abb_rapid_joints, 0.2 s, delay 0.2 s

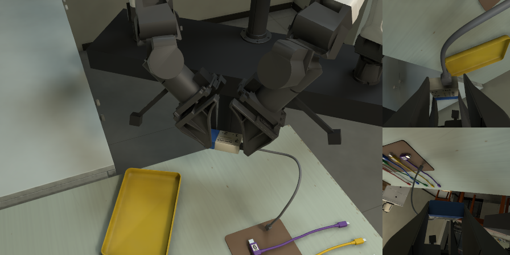R joints 30 20 112 12 52 -57, 413 -12 132, 10 77 -63, -97 -5 -22, 45. L joints 28 15 108 29 67 -59, 416 75 143, 19 -55 -82, 98 1 22, 47. Camera 930 117 690, -67 -22 -71, -30 95 0
T_ROB_R: MoveAbsJ [29.5,19.6,111.7,12.4,51.9,-56.7], vmax, fine, tool0;
T_ROB_R: g_MoveTo 44.7;
T_ROB_L: MoveAbsJ [27.9,15.1,108.2,29.3,66.8,-59.4], vmax, fine, tool0;
T_ROB_L: g_MoveTo 47.0;

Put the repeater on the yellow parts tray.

T_ROB_R: MoveAbsJ [29.5,19.5,111.6,12.4,52.0,-56.3], vmax, fine, tool0;
T_ROB_R: g_MoveTo 39.7;
T_ROB_L: MoveAbsJ [27.7,13.7,108.3,30.7,66.7,-59.7], vmax, fine, tool0;
T_ROB_L: g_MoveTo 47.6;
